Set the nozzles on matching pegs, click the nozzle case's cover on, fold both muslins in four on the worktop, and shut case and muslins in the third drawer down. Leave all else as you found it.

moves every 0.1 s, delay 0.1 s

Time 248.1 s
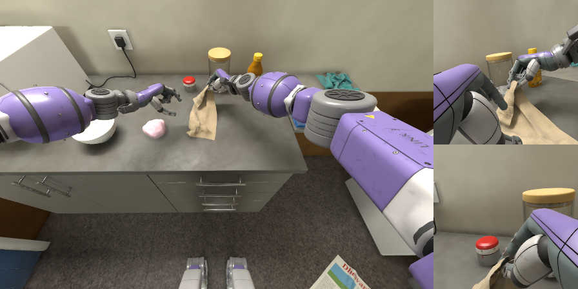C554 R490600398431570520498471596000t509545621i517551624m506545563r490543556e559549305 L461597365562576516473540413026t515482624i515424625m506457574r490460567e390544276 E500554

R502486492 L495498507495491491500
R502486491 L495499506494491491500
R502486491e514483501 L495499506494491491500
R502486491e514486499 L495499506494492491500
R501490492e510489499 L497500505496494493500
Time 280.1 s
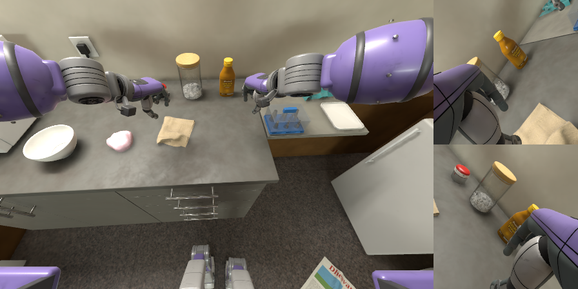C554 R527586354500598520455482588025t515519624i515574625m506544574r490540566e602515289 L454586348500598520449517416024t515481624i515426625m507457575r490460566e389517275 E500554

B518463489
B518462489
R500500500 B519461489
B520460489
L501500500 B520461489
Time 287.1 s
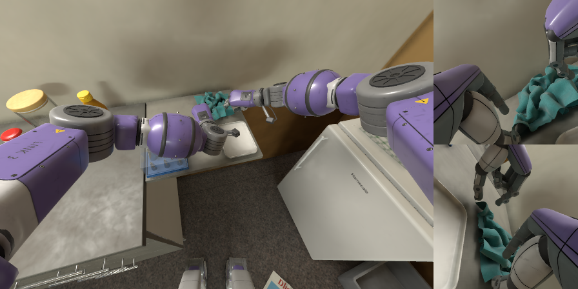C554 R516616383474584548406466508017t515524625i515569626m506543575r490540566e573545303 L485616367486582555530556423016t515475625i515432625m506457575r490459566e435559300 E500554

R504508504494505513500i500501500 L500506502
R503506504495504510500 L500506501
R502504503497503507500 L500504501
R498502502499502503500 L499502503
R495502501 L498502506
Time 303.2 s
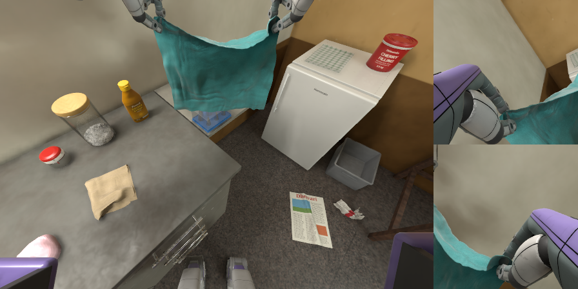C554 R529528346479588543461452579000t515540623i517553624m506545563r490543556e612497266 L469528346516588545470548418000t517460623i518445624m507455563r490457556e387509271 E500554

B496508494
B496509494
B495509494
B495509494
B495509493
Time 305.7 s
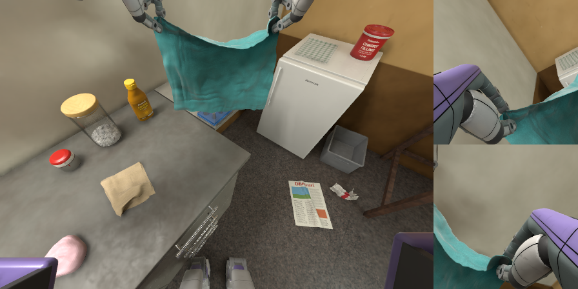C554 R529528346479588543461452579000t515540623i517553624m506545563r490543556e612497265 L469528346516588545470548418000t517460623i518445624m507455563r490457556e387509271 E500554

hold
hold
hold
hold
hold
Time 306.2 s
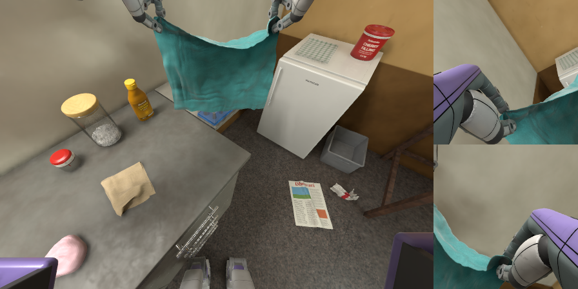C554 R529528346479588543461452579000t515540623i517553624m506545563r490543556e612497265 L469528346516588545470548418000t517460623i518445624m507455563r490457556e387509271 E500554

hold
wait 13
B493500496
B480499488
B464498480
B451497473
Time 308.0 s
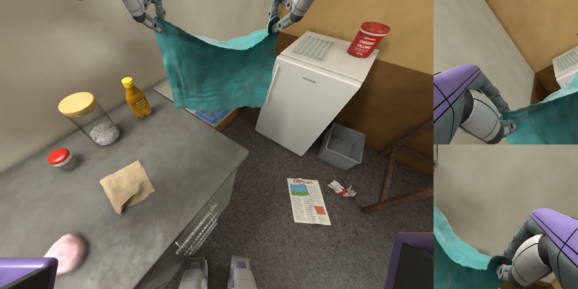C555 R529528346479588542461453579000t515540623i517553624m506545563r490543556e612497264 L470528346516588545470547417000t517460623i518445624m507455563r490457556e387509269 E500554

B444497469
B445498469
B453498473
B464499479
B480499488
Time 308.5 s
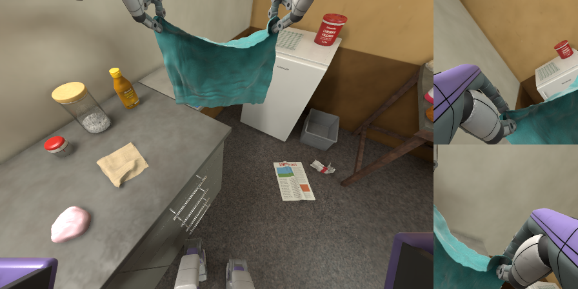C554 R529528346479588543461452579000t514540623i517553624m506545563r490543556e611497269 L469528346516588545470548418000t517460623i518445624m507455563r490457556e386509273 E500554

hold
hold
hold
hold
hold
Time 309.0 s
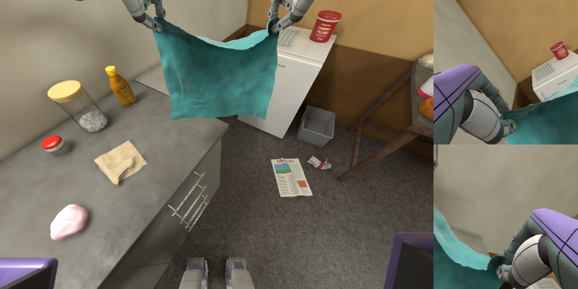C554 R529528346479588542461453579000t514540623i517553624m506545563r490543556e612497264 L469528346516588545470548417000t517460623i518445624m507455563r490457556e387509270 E500554

hold
hold
hold
hold
hold
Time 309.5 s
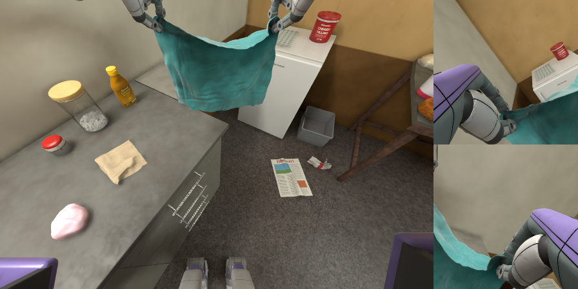C554 R529528346479588543461453579000t514540623i517553624m506545563r490543556e612497265 L469528346516588545470548418000t517460623i518445624m507455563r490457556e387509271 E500554

hold
hold
hold
hold
hold
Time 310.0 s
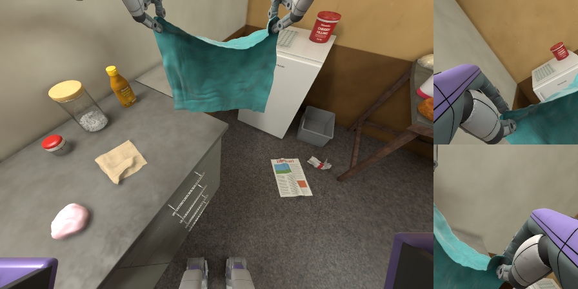C554 R529528346479588543461452579000t514540623i517553624m506545563r490543556e612497265 L469528346516588545470548418000t517460623i518445624m507455563r490457556e387509271 E500554

hold
hold
hold
hold
hold
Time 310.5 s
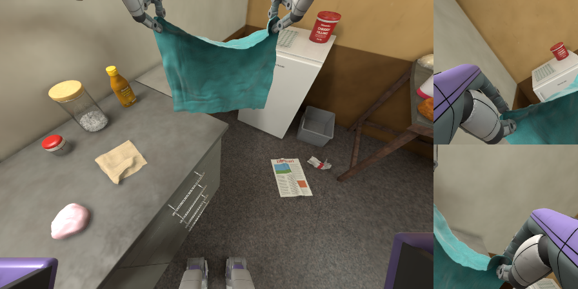C554 R529528346479588543461452579000t514540623i517553624m506545563r490543556e612497265 L469528346516588545470548418000t517460623i518445624m507455563r490457556e387509271 E500554

hold
hold
hold
hold
hold
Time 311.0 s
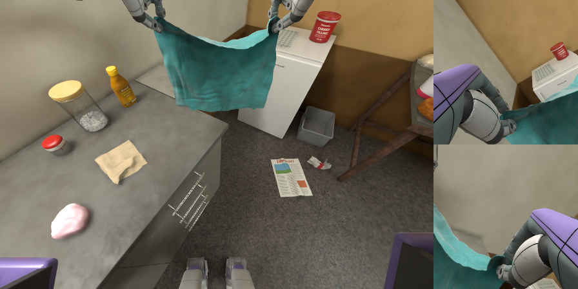C554 R529528346479588543461452579000t514540623i517553624m506545563r490543556e612497265 L469528346516588545470548418000t517460623i518445624m507455563r490457556e387509271 E500554

hold
R495503497500501500500 L496503501
R490507494499503500500 L492506501500501500500
R485510491499504500500 L487510501499502500500
R481512489499505500500 L483512502499503501500
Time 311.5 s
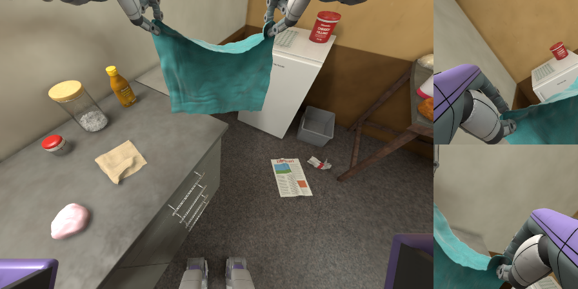C554 R525530344481588543464453581000t514540623i517553624m506545563r490543556e610496268 L466530346517588544469547418000t517460623i518445624m507455563r490457556e385511269 E500554

R480512488499505500500 L483513502499503501500
R481512488499505499500 L483513502499503500500
R480513488499505499500 L483513502499502500500
R480513488499505500500e481491518 L482513503499502500500
R480513488499505500500e479490518 L483513503499503501500
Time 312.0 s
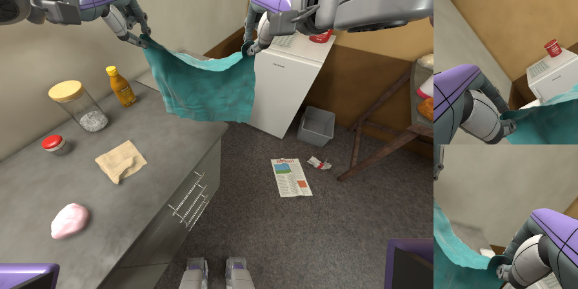C554 R516536338485589543471455584000t514540623i517553624m506545563r490543556e604494275 L458537347518589542465546418000t517460623i518445624m507455563r490457556e381515263 E500554

R480513488499505499500e475489519 L484512502499503501500
R479514487498505499500 L483513502499502500500
R480514488498505500500 L483514502499502500500
R480513488499505500500 L483512502499503501500
R480513488499505500500 L483512502499503501500
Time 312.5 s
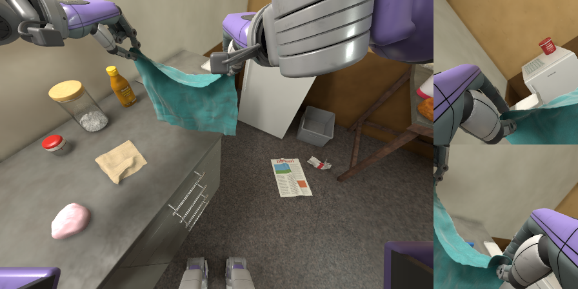C554 R504545331490590542480457588000t514540623i517553624m506545563r490543556e587489288 L448544348519590539459544420000t517460623i518445624m507455563r490457556e378519256 E500554

R480513488499505499500 L483513502499502500500
R480513488499505499500e464495516 L483513502499502500500
R480513488499505500500e462497514 L483513502499503501500
R480513488499505500500e463499513 L483513502499503501500
R480512488499505500500 L483512502499502501500
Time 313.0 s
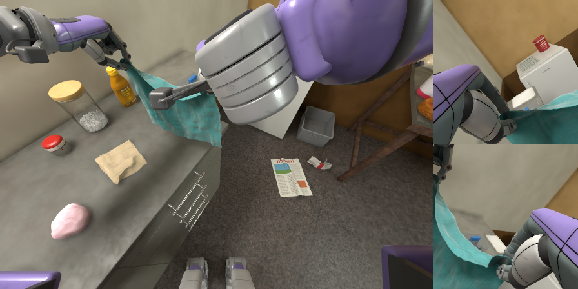C554 R493551324494591541488458590000t514540623i517553624m506545563r490543556e567488296 L439551349520591537455542421000t517460623i518445624m507455563r490457556e376522251 E500554

R480514488498505499500 L483514503498502500500
R480513488498505499500 L483512503499502500500
R480513489499505500500 L484512502499502501500
R484510491499504500500 L487510501499502501500
R490506494 L491507501
